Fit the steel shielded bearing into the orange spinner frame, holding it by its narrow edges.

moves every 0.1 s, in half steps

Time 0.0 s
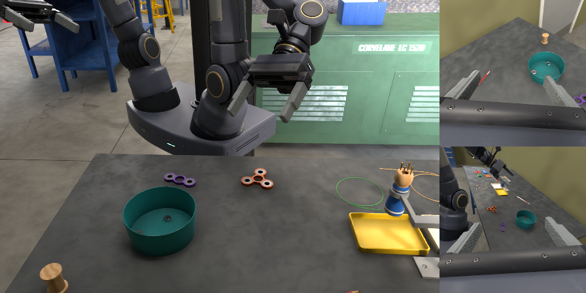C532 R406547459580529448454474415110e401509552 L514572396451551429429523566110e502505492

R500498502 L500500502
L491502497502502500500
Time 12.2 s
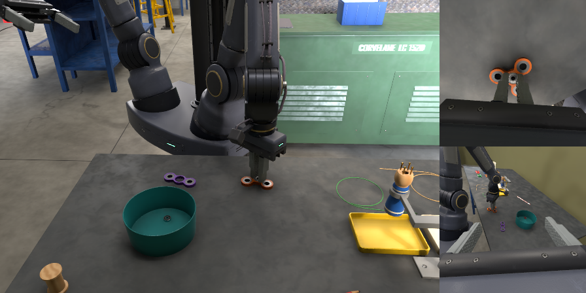C532 R406547459580529448454474415110e401509552 L520627423500600500429500570013e522506470

L500472498494500499500
L502454498487500498537
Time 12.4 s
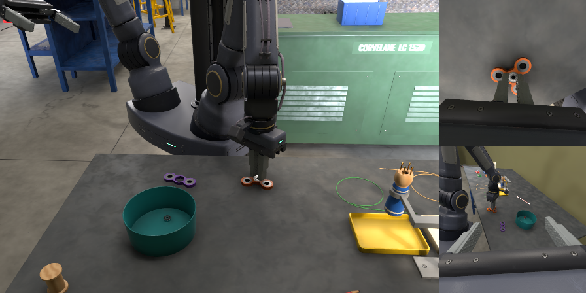C532 R407547459580529448454474415110e401509552 L520624422500600497429502570013e519505473

L504440491479500494500
L505432485470500493540
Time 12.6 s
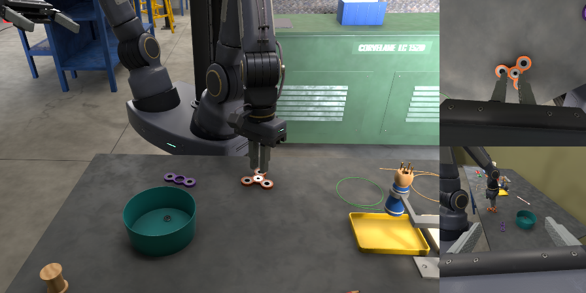C532 R407547459581529448454474415110e401509552 L520618421503599490429509570025e514504482

L505430481466500494540
L506434479468500493540
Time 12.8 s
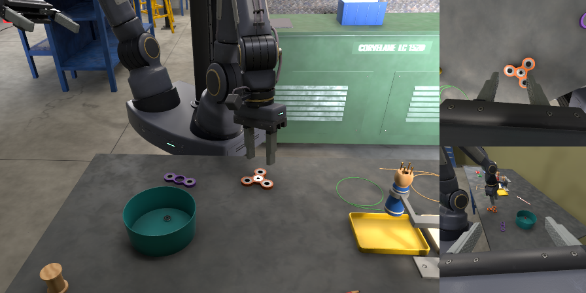C532 R406547459581529448454474415110e401509552 L520610419505597477429519568054e509505493

L506448479479500494500
L505466483487500496500
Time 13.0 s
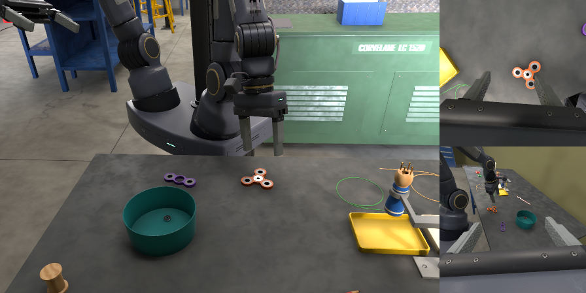C532 R406547459581529448454474415110e401509552 L521604417508595469430527566080e506506499

L502482489
hold
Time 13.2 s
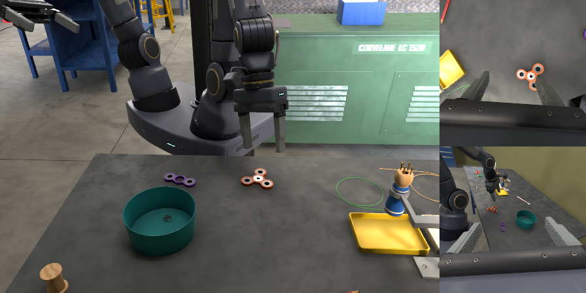C532 R406547459581529448454474415110e401509552 L521602415508594466430530565080e505506501

L502500502
hold
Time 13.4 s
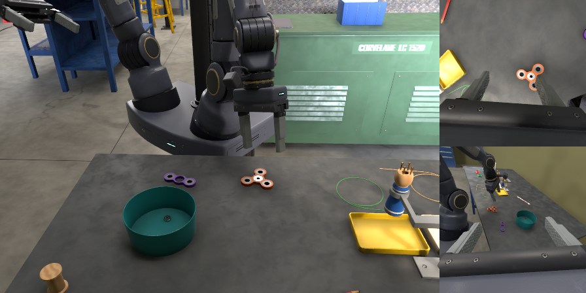C532 R406547459581529448454474415110e401509552 L521602415508594466430530565080e506506501

hold
hold
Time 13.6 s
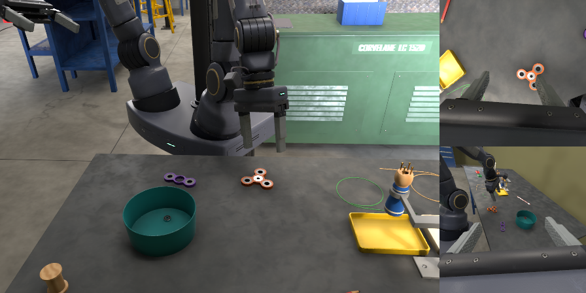C532 R406547459580529448454474415110e401509552 L521602415508594466430529565080e506506501

hold
hold
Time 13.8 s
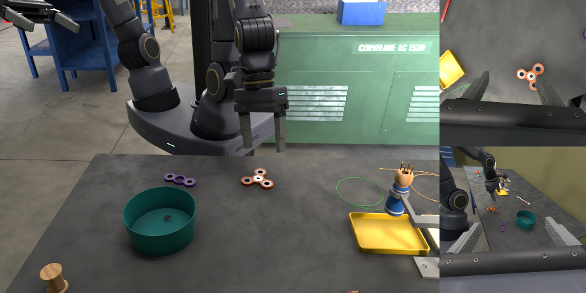C532 R406547459580529448454474415110e401509552 L521602415508594466430529565080e506506501

hold
hold
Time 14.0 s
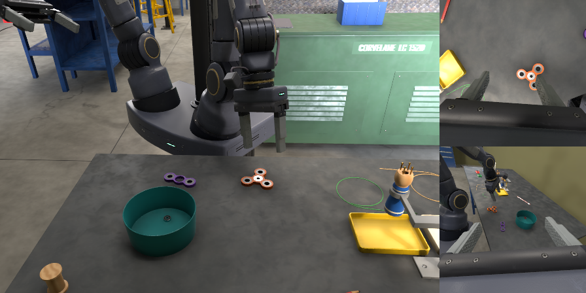C532 R406547459580529448454474415110e401509552 L521602415508594466430529565080e506506501

hold
hold
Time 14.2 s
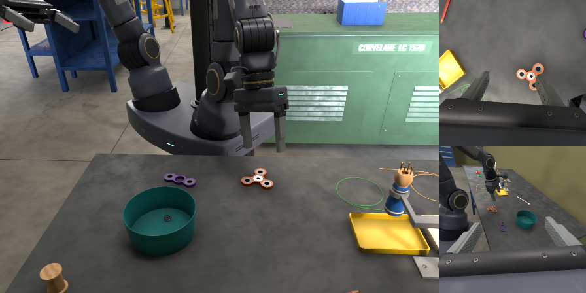C532 R406547459580529448454474415110e401509552 L521602415508594466430529565080e506506501

done
